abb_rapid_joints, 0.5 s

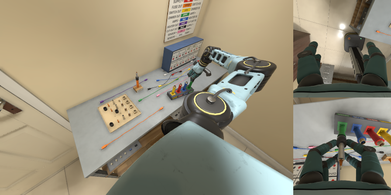R joints 86 113 -101 62 -73 67 55, 207 -764 137, 24 -6 -97, 32 95 2, 17, tips 18 -18 130, 19 15 131, -19 6 128, -19 -5 128. L joints 136 66 -115 117 -67 98 -41, 391 269 328, 0 0 -100, 0 -100 0, 112, tips 19 66 131, 19 -66 131, -19 -66 131, -19 66 131. Torso joints 722. Base. Head -52 50. Camera 99 -61 618, 40 -51 -76, -78 -62 0
T_ROB_R: MoveAbsJ [86.3,112.6,-100.8,62.2,-72.9,66.8,54.9], vmax, fine, tool0;
T_ROB_R: g_MoveTo 16.8;
T_ROB_R: Set_thumb [18.1,-17.6,130.5];
T_ROB_R: Set_index [18.6,15.4,130.6];
T_ROB_R: Set_middle [-18.6,5.7,127.6];
T_ROB_R: Set_ring [-18.6,-5.4,127.6];
T_ROB_L: MoveAbsJ [135.6,66.4,-115.0,117.3,-66.7,97.7,-41.4], vmax, fine, tool0;
T_ROB_L: g_MoveTo 111.7;
T_ROB_L: Set_thumb [18.6,66.1,131.0];
T_ROB_L: Set_index [18.6,-66.1,131.0];
T_ROB_L: Set_middle [-18.6,-66.1,131.0];
T_ROB_L: Set_ring [-18.6,66.1,131.0];
Set_torso [721.6];
Set_base [0.0,0.0,0.0];
Set_head [-51.6,49.5];

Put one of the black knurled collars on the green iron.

T_ROB_R: MoveAbsJ [75.1,113.5,-95.5,72.0,-88.0,62.4,134.1], vmax, fine, tool0;
T_ROB_R: g_MoveTo 2.1;
T_ROB_R: Set_thumb [18.3,-3.6,125.4];
T_ROB_R: Set_index [18.6,-6.7,120.6];
T_ROB_R: Set_middle [-18.6,-5.4,121.5];
T_ROB_R: Set_ring [-18.6,5.7,121.6];
Set_base [0.0,-0.1,0.0];
Set_head [-51.5,49.5];
